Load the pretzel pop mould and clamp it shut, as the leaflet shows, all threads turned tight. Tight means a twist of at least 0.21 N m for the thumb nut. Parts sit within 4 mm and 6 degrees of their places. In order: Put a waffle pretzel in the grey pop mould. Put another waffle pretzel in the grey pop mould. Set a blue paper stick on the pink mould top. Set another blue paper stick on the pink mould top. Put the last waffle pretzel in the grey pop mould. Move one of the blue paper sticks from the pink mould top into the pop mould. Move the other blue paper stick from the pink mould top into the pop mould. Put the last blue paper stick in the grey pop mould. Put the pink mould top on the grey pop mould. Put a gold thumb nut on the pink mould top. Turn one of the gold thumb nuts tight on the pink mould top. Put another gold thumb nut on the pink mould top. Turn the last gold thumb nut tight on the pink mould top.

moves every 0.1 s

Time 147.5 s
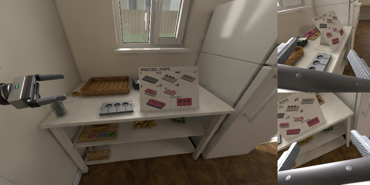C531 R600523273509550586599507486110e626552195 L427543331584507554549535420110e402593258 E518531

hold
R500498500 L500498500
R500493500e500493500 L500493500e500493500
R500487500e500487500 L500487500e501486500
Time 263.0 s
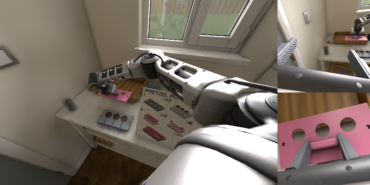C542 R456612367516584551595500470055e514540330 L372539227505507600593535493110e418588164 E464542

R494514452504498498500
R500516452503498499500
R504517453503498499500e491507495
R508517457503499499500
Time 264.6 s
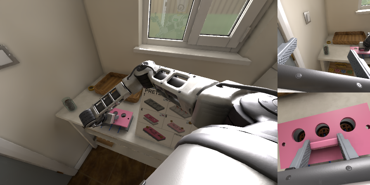C542 R460627332516580558596499473055e509548326 L372538227505507600593535493110e417588164 E464542

R500505500500499500500
R500505500
R500505500
R500505499
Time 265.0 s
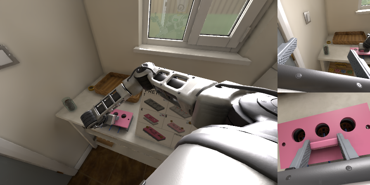C542 R461629332516580558597499474055e509549325 L372538227505507600593535493110e417588164 E464542

R500505499
R500505500
R500505501
R500505500
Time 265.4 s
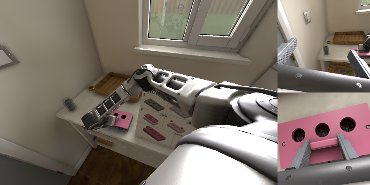C542 R460632332516580558597499474055e509551325 L372538227505507600593535493110e417588164 E464542

R500505499
R500505500
R500504500
R500502500
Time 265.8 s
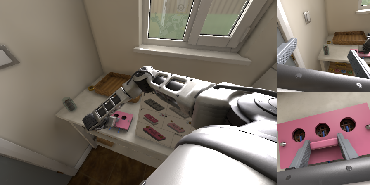C542 R460634332516580558597500474055e509552324 L372538227505507600593535493110e417588164 E464542

hold
R500500500
hold
R500501500500500500511
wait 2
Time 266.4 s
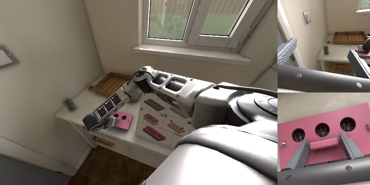C542 R460634332516580558597500474066e509553324 L372538227505507600593535493110e417588164 E464542

hold
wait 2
R500486500
R501473502
R508471515500503500500
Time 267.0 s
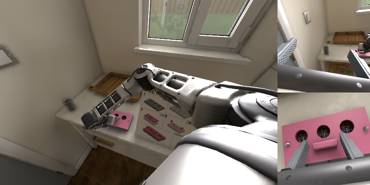C542 R461628333516580558597500474066e510549326 L372538227505507600593535493110e417588164 E464542

R517476528500505500500e520481514
R523480538500507500500e526480515
R526482542500507500500e529482514
R529484544500507500500
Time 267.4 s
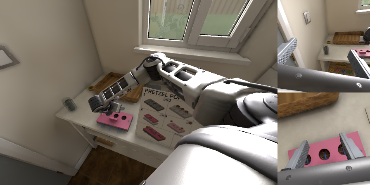C542 R469619347521580556594500466066e520542332 L372539227505507600593535493110e417588164 E464542

R531484543500508500500
R532485541500508500500
R533485540500508500500
R536486537500507500500
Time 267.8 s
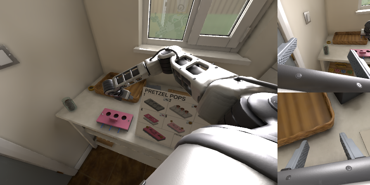C542 R483613365527580553589500455066e533537335 L372539227505507600593535493110e417588164 E464542

R539486535500507500500e529488504
R543488531500508500500
R546488527500508500500
R549490521500507500500
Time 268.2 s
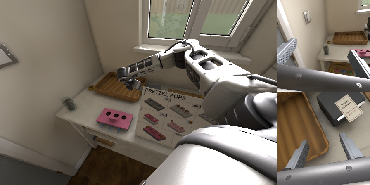C542 R501607379533580550584500445066e547532337 L372538227505507600593535493110e417588164 E464542

R551493516500507500500
R553495511500508500500
R554497506500508500500e540495491
R555500502500507500500e538495489
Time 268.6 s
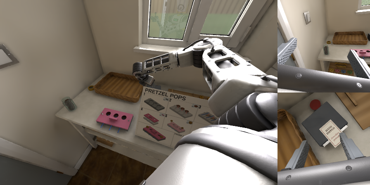C542 R524605384537581546577500436066e564531334 L372538227505507600593535493110e417588164 E464542

R555501500500507499500e538499487
R555503498500507499500e538503484
R554504496500507500500e536502482
R554506495501507500500
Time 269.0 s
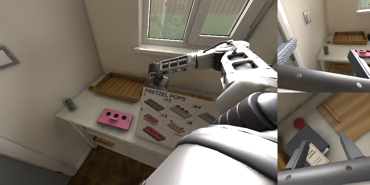C542 R547606384542581542570500429066e580531327 L372539227505507600593535493110e417588164 E464542

R554506495501507499500
R555507494500507499500
R554508494500506500500
R554509494500506500500
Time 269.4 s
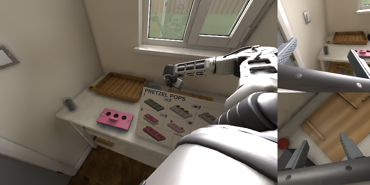C542 R571609381546580538563500422066e594533318 L372539227505507600593535493110e417588164 E464542

R554509495500506499500
R553509496501506499500
R553510496501506499500
R553511496
